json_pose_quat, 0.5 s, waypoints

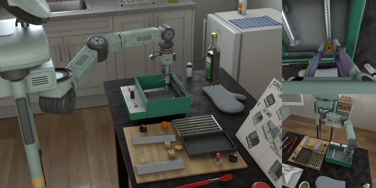R 805 334 121, 0 -1 -100, 18 98 -1, 23. Base. Camera 150 -1312 939, 27 85 -45, 95 -31 -4
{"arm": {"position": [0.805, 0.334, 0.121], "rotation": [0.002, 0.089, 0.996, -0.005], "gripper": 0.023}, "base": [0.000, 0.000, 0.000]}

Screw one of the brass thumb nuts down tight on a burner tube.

{"arm": {"position": [0.805, 0.333, 0.111], "rotation": [0.003, 0.089, 0.996, -0.004], "gripper": 0.001}}
